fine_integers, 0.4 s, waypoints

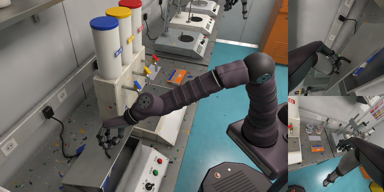R 485 70 1455, 0 0 -100, 100 0 0, 114, tips 15 -24 137, 21 109 141, 4 109 141, -13 110 136, -28 111 118. L 194 858 1141, -26 40 -88, -71 -69 -10, 0, tips 12 -40 139, 21 -42 140, 5 -46 142, -13 -54 136, -27 -45 121. Camera -318 940 1839, 69 -31 -66, -41 -91 0
48507,6997,145521,22211,22210,-42,11420,1511,-2437,13742,2105,10921,14063,394,10946,14055,-1255,10999,13594,-2808,11108,11815,19417,85783,114136,-25949,10554,5830,0,1211,-4015,13871,2066,-4195,13996,505,-4613,14159,-1322,-5351,13596,-2713,-4522,12089

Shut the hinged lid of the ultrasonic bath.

48463,6974,145542,22211,22212,-15,11420,1511,-2436,13742,2106,10920,14064,394,10945,14055,-1256,10998,13595,-2808,11107,11815,17857,84281,110727,-26060,10448,5679,18,1920,-7305,12247,1757,-2385,12944,503,-3361,13428,-1218,-4802,13399,-2713,-4518,12091
